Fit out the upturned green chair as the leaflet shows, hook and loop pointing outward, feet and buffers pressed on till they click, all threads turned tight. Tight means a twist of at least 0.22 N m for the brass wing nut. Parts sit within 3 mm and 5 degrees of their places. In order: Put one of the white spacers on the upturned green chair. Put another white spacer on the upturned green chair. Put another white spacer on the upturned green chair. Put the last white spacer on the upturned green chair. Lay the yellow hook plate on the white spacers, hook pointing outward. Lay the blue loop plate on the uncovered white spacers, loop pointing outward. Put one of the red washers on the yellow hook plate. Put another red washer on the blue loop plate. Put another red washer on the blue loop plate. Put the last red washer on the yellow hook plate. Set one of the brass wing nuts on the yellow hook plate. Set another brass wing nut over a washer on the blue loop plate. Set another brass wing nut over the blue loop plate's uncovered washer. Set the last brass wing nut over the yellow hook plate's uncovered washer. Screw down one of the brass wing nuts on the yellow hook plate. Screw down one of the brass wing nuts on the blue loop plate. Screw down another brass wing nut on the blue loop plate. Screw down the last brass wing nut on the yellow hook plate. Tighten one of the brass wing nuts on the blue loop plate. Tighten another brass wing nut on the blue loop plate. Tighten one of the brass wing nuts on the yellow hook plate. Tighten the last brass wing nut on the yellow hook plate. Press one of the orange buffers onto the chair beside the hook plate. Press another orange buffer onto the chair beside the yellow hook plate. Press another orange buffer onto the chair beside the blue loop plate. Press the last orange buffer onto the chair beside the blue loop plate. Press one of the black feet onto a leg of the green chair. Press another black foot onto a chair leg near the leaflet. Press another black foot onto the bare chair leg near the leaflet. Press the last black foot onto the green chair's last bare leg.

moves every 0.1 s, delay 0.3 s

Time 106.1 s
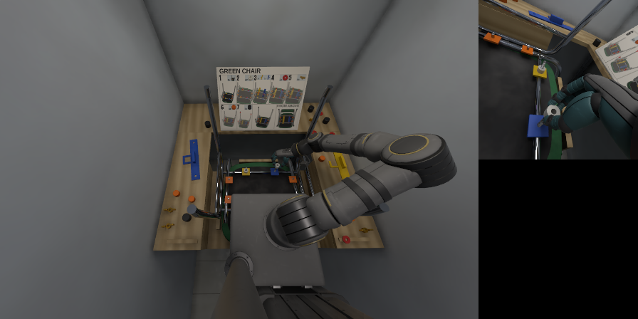C562 R548677331488595472412503548014t513525605i521550606m506552605e591574284 E500562

Rt501512496i498492497m499495498
Rt501510497i498493498m500496499
hold
R500500501
R500500502i499493497
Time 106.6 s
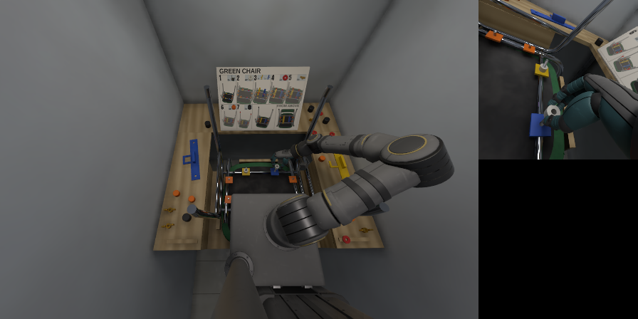C562 R548678331488595472412503548014t512525605i521550606m505553605e591574284 E500562

hold
hold
Rt502512497m499496498
hold
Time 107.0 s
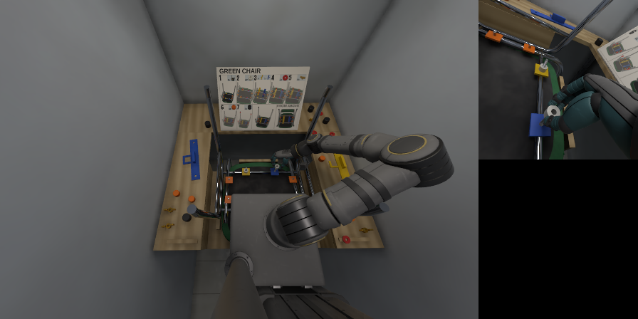C562 R548678331488595472412503548014t512524605i520549606m506553605e591574284 E500562

hold
R500501500502500498500
R499502499504500497500
R499503499504500497500
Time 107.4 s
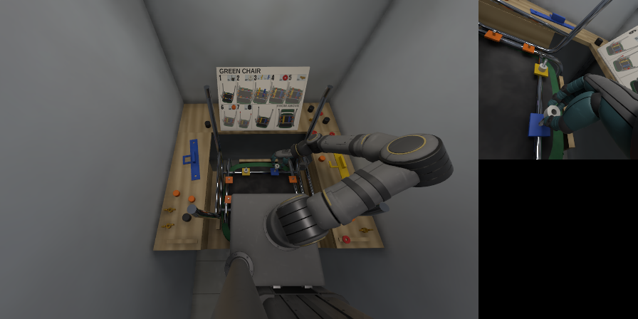C562 R548678331488595472412503548014t512524605i521549605m505553605e591575285 E500562

R499503499
R500504500
R500505500
R500506500
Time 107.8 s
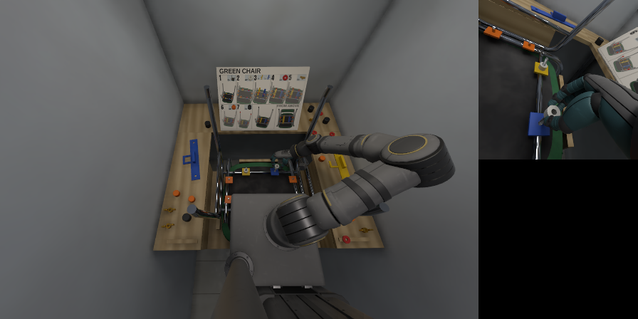C562 R548679331491596475412504548014t512524605i521549605m505552605e591574284 E500562

R500506500
hold
hold
hold
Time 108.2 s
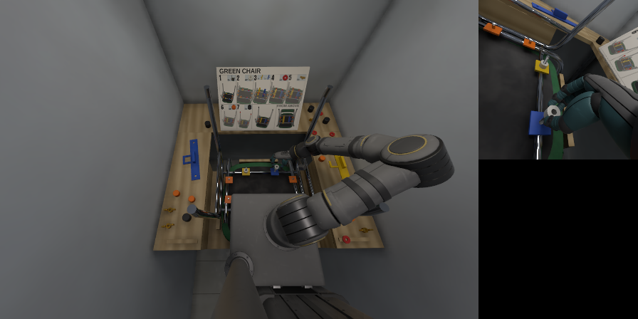C562 R548680331491597476412504548014t512524605i521549605m505552605e592575284 E500562

hold
R500508500
R500515500
R500521499
R500522499
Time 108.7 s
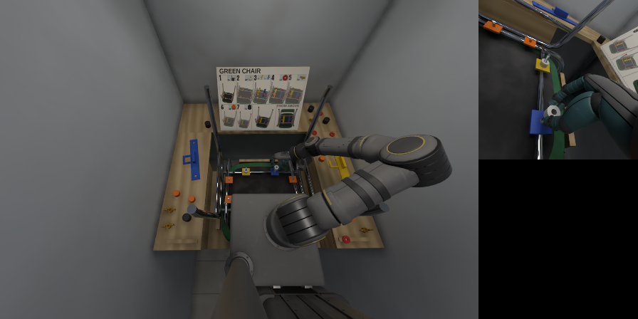C562 R548681331491597476412504548014t512524605i521549605m505552605e592575285 E500562

R500517499
R500511500t501508498i499495499m500497499
Rt500503500i500498500m500499500
Rt500499500i500501500m500501500
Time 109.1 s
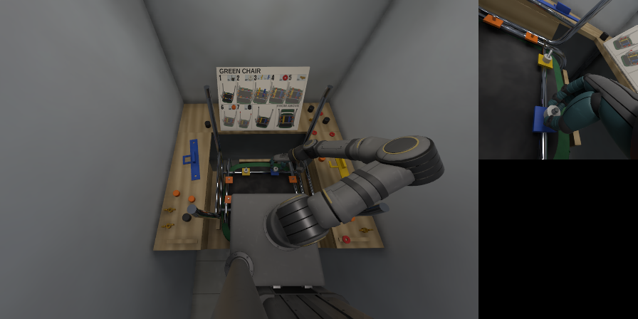C562 R548687330491597476412504548014t512524605i521549605m505552605e593579287 E500562

Rt500499500m500501500
Rt500498500i500502500m500502500
Rt500498500i500503500m500503500
Rt500495500i500507500m500506500
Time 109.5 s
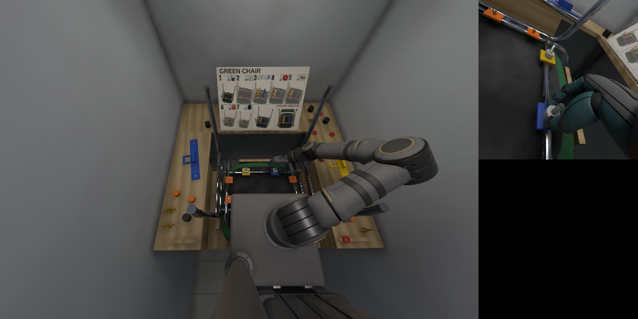C562 R548690330491597476412504548016t512523605i521550606m505553605e594582288 E500562

Rt501493499i499511499m500509500
Rt501495499
Rm500505500
Ri500502500m500503500
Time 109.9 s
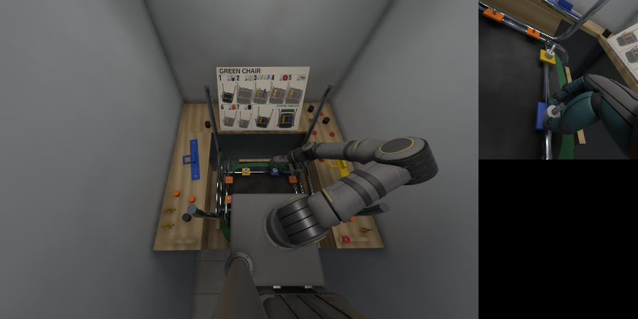C562 R548690330491597476412504548022t512521605i521553606m505556605e594582288 E500562

hold
Rm500501500
hold
hold
R502488501500501499500t500494500i500507500m500506500
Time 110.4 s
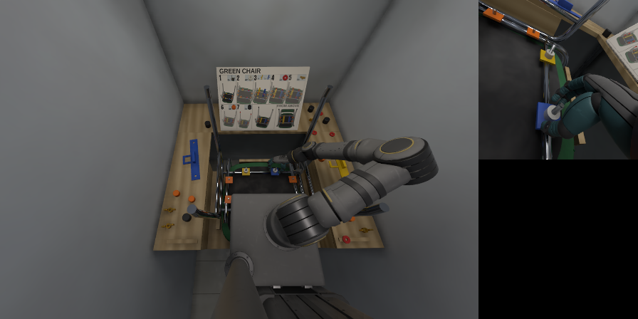C562 R548690330491597476412504548035t513516604i520562605m505564605e594582288 E500562

R505475502501502499500t500488500i500512500m500512500
R514460502502507498500t500483500i500517500m500517500
R523452501503513497500t500486500i500514500
R533452500504518495500t500491500m500507500
R540457499505522493500
R545464498505523492500
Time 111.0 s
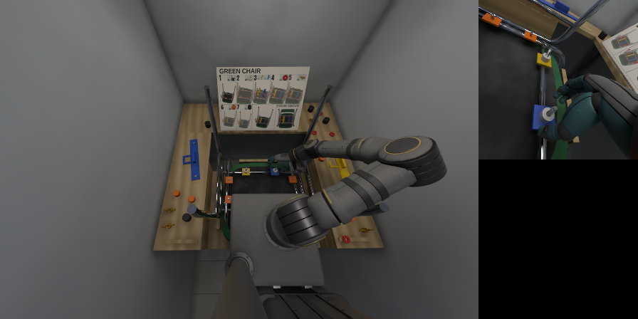C562 R549684331492597477413504550055t513506604i520573605m505575605e593577285 E500562

R548470499505524491500
R551475499504524490500
R553478500504523489500
R559481500504523489500
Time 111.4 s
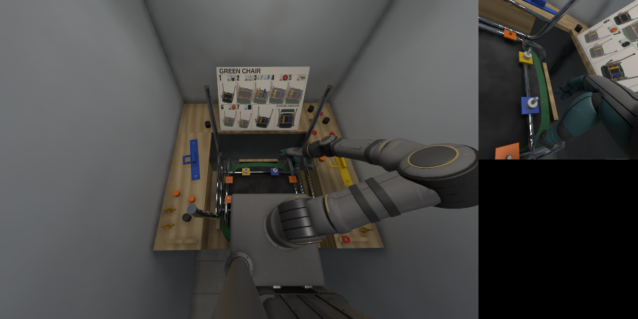C562 R561669331494599484426506567072t512497604i520582605m505582605e588564271 E500562

R564483501504523489500
R569485502504523490500
R572487504504522491500
R574489505504522493500
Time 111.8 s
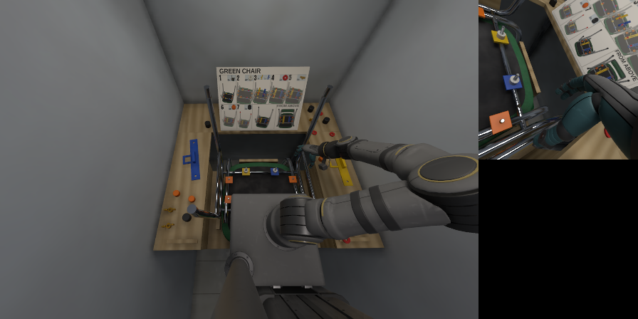C562 R578662331501599490447510584072t512497604i520582605m505582605e581557262 E500562

R575492505503521494500
R572497505503520495500
R566503505502519495500
R550511504502516496500
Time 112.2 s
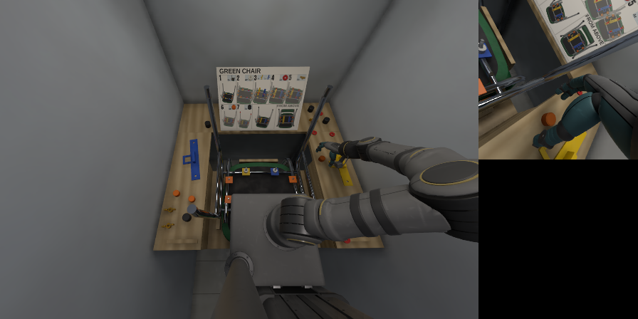C562 R600658333509599493470510595072t512497604i520582605m505582605e580556260 E500562

R534516503501512497500
R519514502500508498500
hold
hold
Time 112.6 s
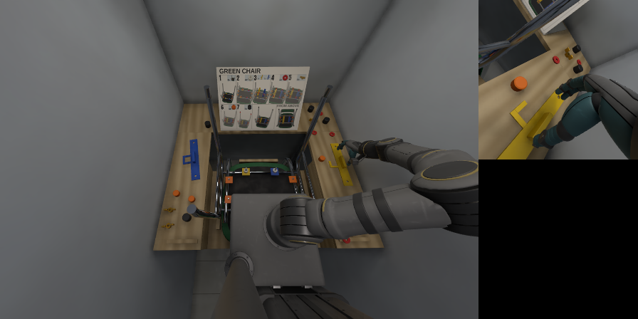C562 R621658334512599493491508599072t512497604i520582605m505582605e584560262 E500562

hold
hold
R500509501
R500517501
